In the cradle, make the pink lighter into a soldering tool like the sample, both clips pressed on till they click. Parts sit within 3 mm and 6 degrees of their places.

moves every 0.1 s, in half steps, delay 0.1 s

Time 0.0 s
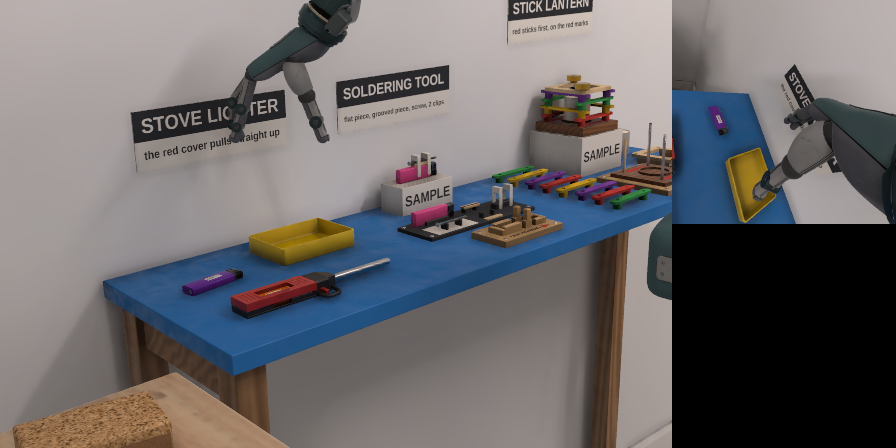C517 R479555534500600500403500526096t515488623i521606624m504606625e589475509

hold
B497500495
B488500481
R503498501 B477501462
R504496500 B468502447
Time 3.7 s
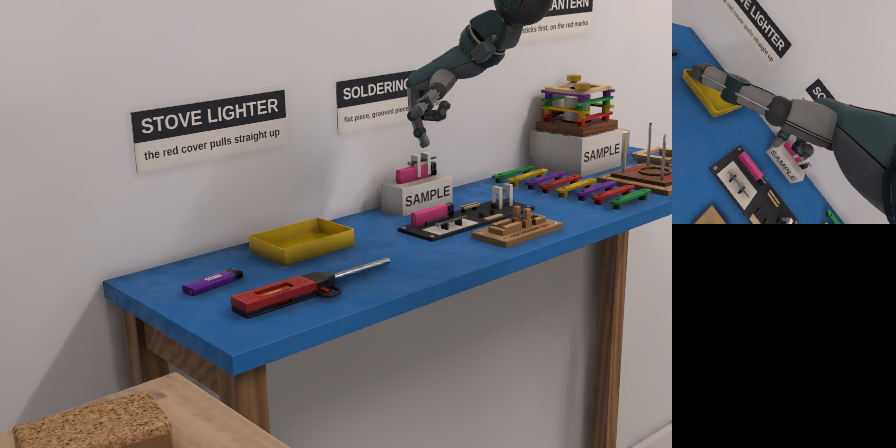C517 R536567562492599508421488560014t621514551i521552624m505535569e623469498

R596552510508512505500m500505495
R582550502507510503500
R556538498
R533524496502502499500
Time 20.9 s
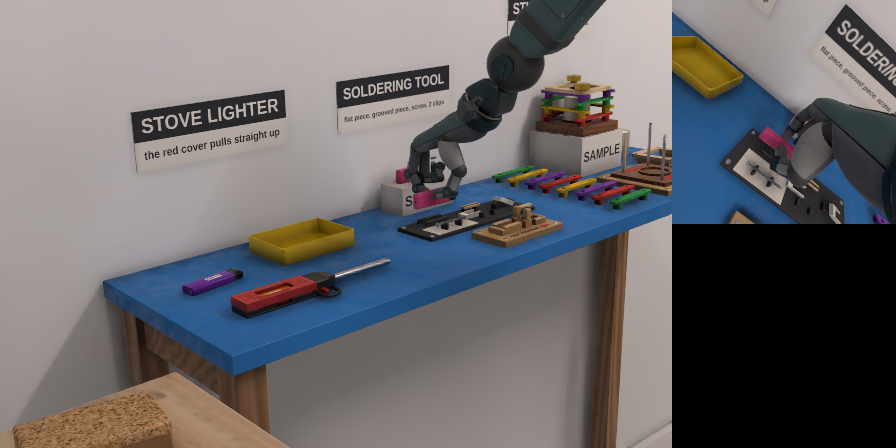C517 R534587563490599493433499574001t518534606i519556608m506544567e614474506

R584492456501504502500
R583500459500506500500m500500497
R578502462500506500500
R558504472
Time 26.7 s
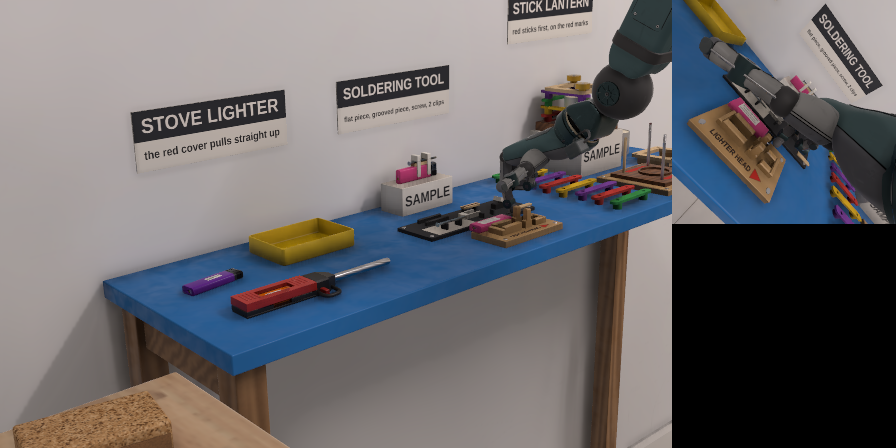C517 R563593562491598516427483566013t623519542i521552624m506540564e623470504

R485498488498498504500
R487500487
R487500487497498502500
R487500487497500502500
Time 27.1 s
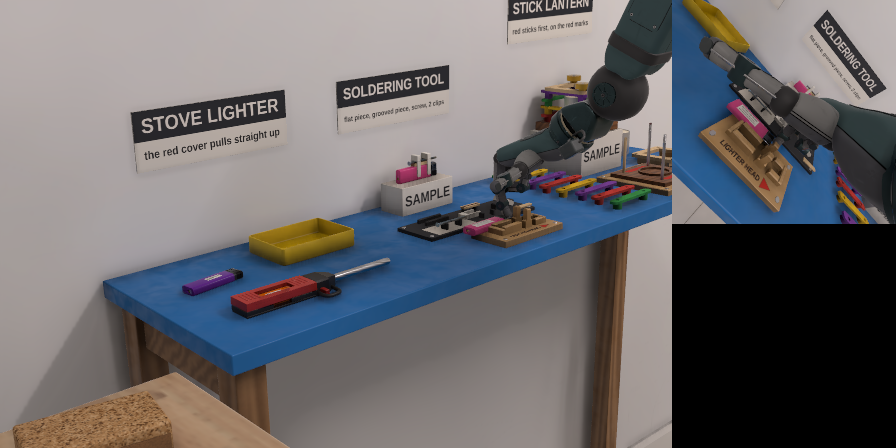C517 R560593559489598514427483566013t623519541i521552624m506540564e622471504

R488500489498500504500
R490500492
R492500495498500501500
R495500496
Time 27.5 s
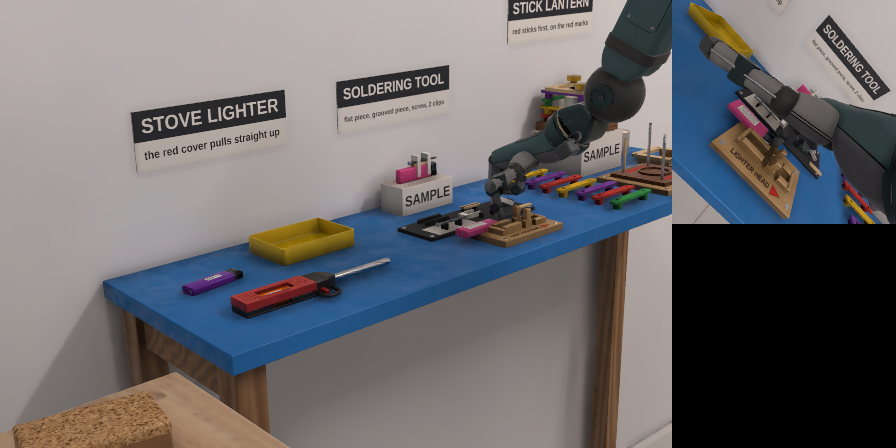C517 R557593557487598512427482566013t623519541i521552624m506540564e621471503

hold
R499496498
R500492500
R498480501500498500500
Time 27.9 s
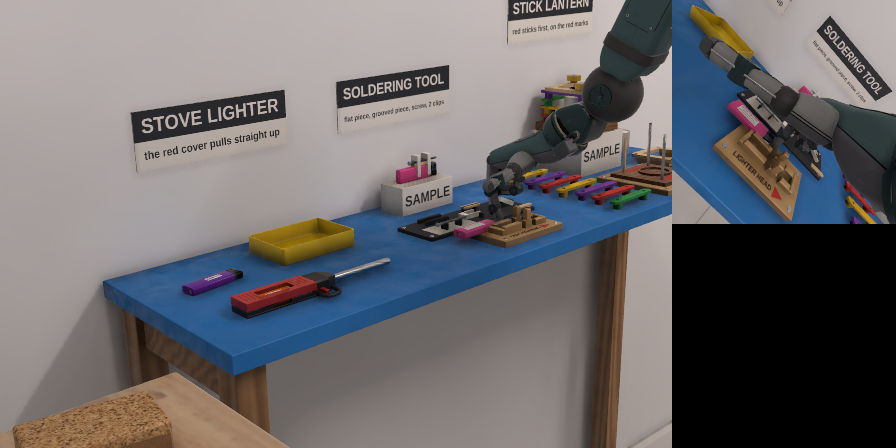C517 R557592557487599512427483566013t623519542i521552624m506540564e622470503

R494468499501496497500
R481462486497490492500
R465462475495486489500
R466470477495486489500
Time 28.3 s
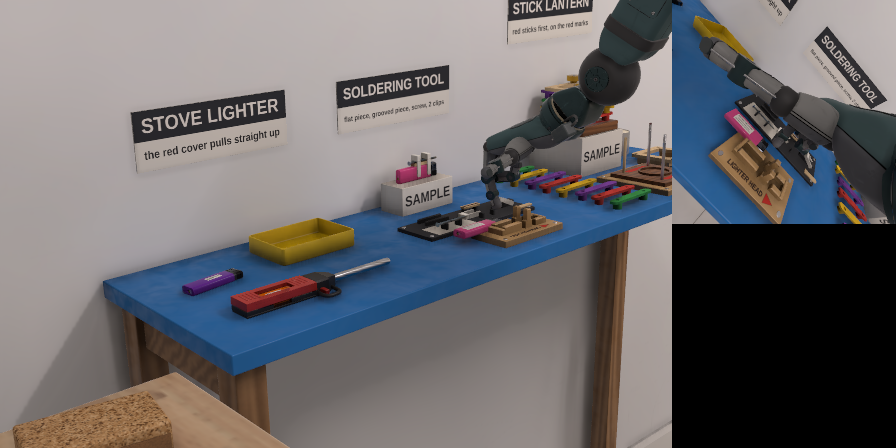C517 R554585555491599510423486563013t623519542i521552624m506540564e625468498

R478482483496492493500
R486492490498496497500
R492496495
R496498498
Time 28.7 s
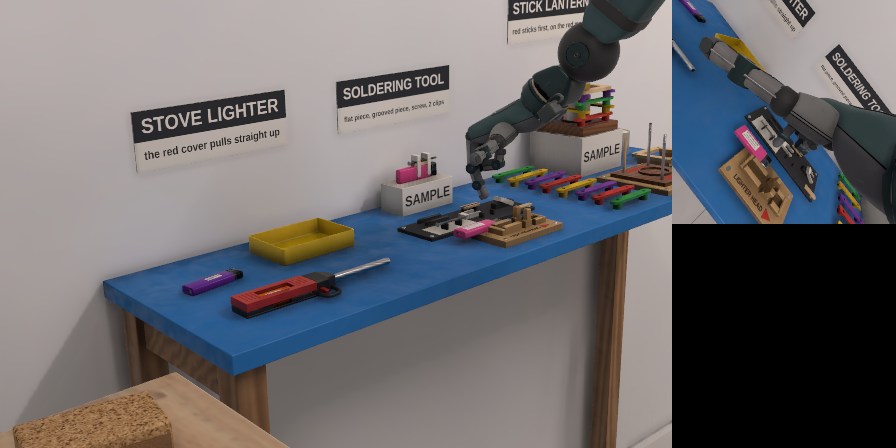C517 R550582551495600508419491558013t623519542i521552624m506540564e625468496

R499500498500500500500
hold
R500500500
Rt497494512i499520504m500502509
Rt482481541i497551501m501502509
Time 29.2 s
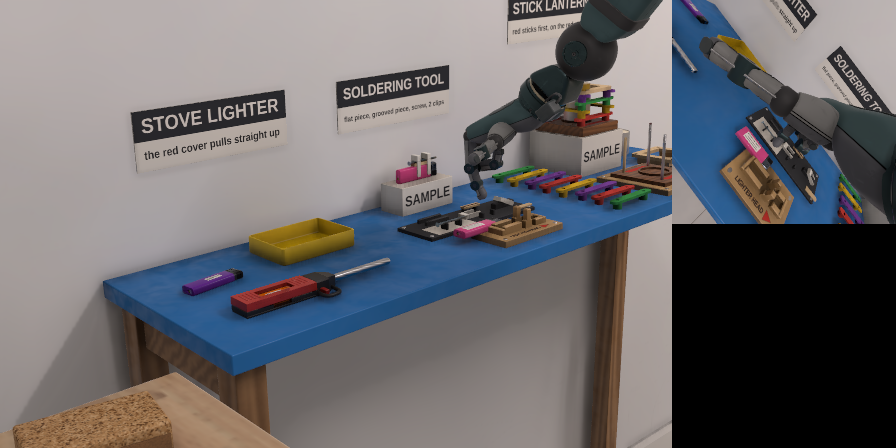C517 R550582551495600508419491558013t623518542i521553625m506540564e625468496

Rt457473561
Rt429476561i496530495m500502504
Rt414488542i497511497
Rt438496519
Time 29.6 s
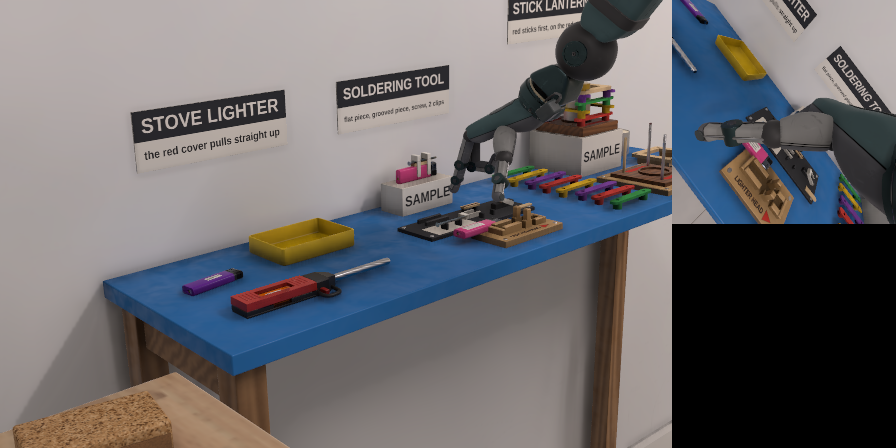C517 R550582551495600508419491558068t567488612i517601626m506543574e625468496

hold
Rt490501501
Rt493501500
hold
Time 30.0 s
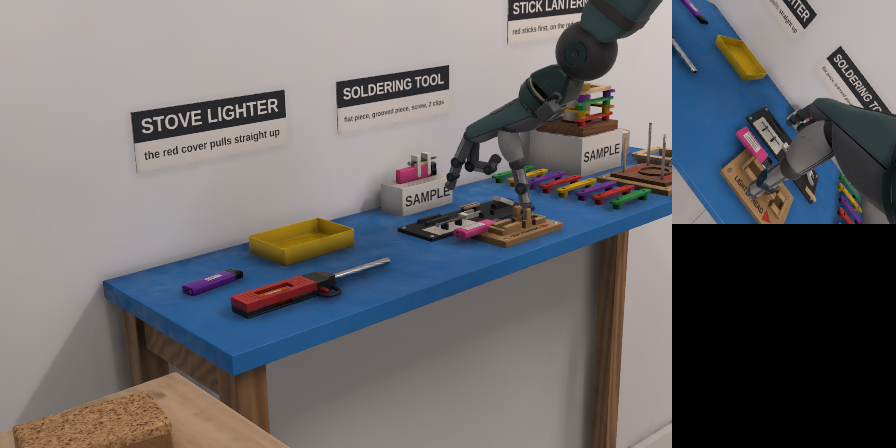C517 R550582551495600508419491558073t520487623i516606624m506543574e625468496

Rt496507502i499488502
R499504498498502501500t499514502i499482498
R495508496495506503500t500513501i500484496
R491516494493510507500t500509499i500487486
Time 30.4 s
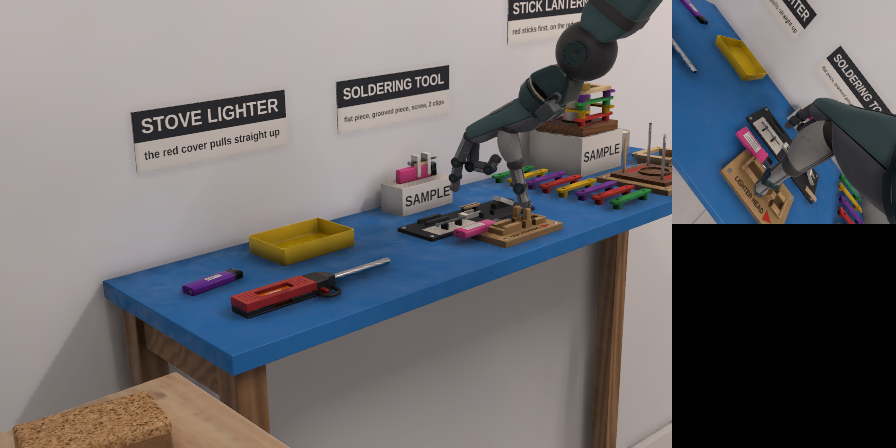C517 R549582551494600507420491559054t515497625i515590624m506543574e625468497

R486524492489514509500t500506496i501489485
R484530489486516511500t500509490i501490489
R482532490486518511500t500512483i501491495
R487524491489514509500t500510486i500498499
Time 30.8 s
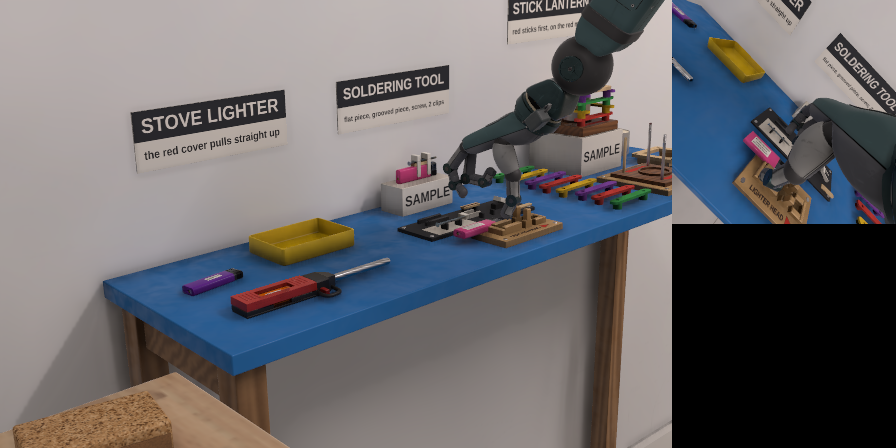C517 R546588549488599499427492568035t516509618i516575608m506543574e620470500

R492514495494508506500t501510491i501496500
R496506498498504504500t500501501i500499500
Rt500502500i501493499m500500498
Rt500504499i500499500m500501500
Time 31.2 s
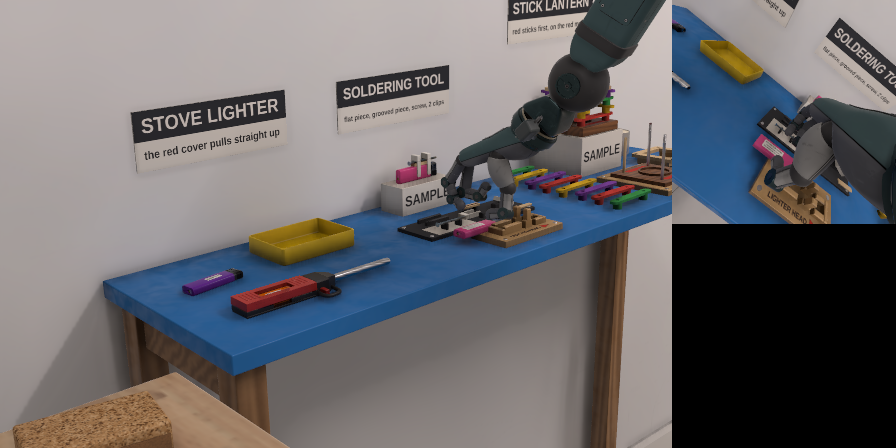C517 R544591548483598495432492573024t516518609i517571608m506543574e618471501

Rm500500501
Rt500500498i500499499m500500501
R500500500t500502498i501495498m500500497
Rt500500499i500499500m500500499
